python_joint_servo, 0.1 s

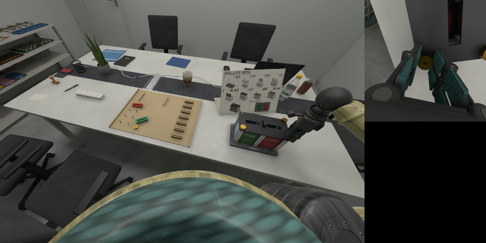R joints 112 120 75 132 -96 -100 158, 327 -625 175, 0 0 -100, 57 -82 0, 25. Torso joints 625. Base. Head -15 51. Camera 123 -21 717, 61 -16 -78, -26 -97 0
arm.servo_j([1.950, 2.102, 1.306, 2.296, -1.670, -1.745, 2.751])
arm.gripper.move(0.025)
torso.move(0.625)
base.move(0.000, 0.000, 0.000)
head.move(-0.260, 0.890)

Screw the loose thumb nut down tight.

arm.servo_j([1.950, 2.102, 1.305, 2.296, -1.670, -1.744, 2.752])
arm.gripper.move(0.038)
head.move(-0.259, 0.890)
